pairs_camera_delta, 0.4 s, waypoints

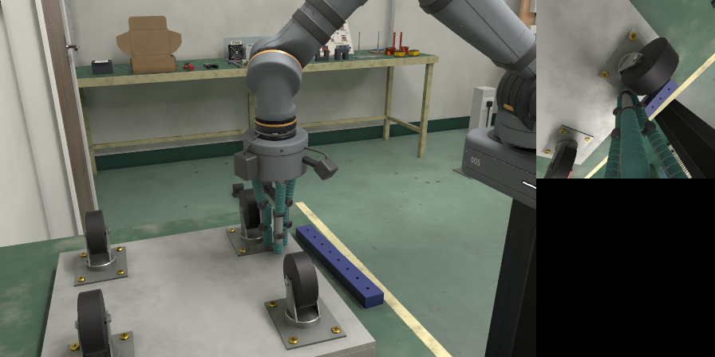R 14 108 806, 2 89 45, -19 -44 88, 14. Base. Camera 1215, -2 -93 -36

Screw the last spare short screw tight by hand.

position x=-3 y=+0 z=+0 rotation rx=+0.4 ry=+15.3 rz=+6.4 grip=+15 | base forward=+0 left=+0 turn_left=+0.0
